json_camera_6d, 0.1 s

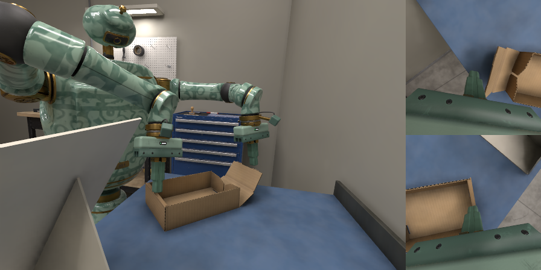R -111 127 507, -2 100 -9, -81 -6 -58, 0. L 166 86 680, 11 99 12, -86 15 -48, 0. Base. Camera 1160, 4 -98 -19
{"right": {"position": [-0.111, 0.127, 0.507], "rotation": [0.583, -0.061, -0.810, -0.813, -0.064, -0.579], "gripper": 0.000}, "left": {"position": [0.166, 0.086, 0.680], "rotation": [0.492, 0.055, -0.869, -0.864, 0.152, -0.480], "gripper": 0.000}, "base": [0.000, 0.000, 0.000]}

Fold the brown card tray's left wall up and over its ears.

{"right": {"position": [-0.112, 0.138, 0.509], "rotation": [0.582, -0.054, -0.811, -0.813, -0.061, -0.579], "gripper": 0.000}, "left": {"position": [0.165, 0.114, 0.680], "rotation": [0.517, 0.050, -0.854, -0.849, 0.155, -0.505], "gripper": 0.000}, "base": [0.000, 0.000, 0.000]}
